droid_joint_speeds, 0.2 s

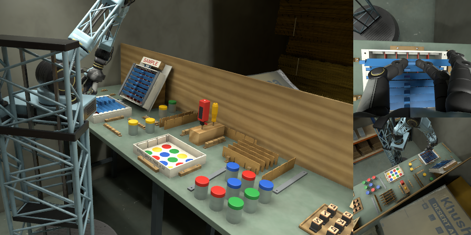R joints 40 41 48 123 -15 41 -30, 539 76 117, -21 32 -92, 71 70 8, 17, tips 0 -22 175, 30 95 177, 0 18 178, -30 95 176. Torso joints 564. Base. Camera -1079 -597 672, 93 7 -37, 10 -99 6

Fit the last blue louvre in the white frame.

[0.00, 0.07, -0.08, 0.07, -0.06, -0.12, -0.03, 0.99, 0.000, 0.000, 0.000, 0.000, 0.000, 0.000, 0.000, 0.000, 0.000, 0.000, 0.000, 0.000, 0.001, 0.000, 0.000, 0.00]
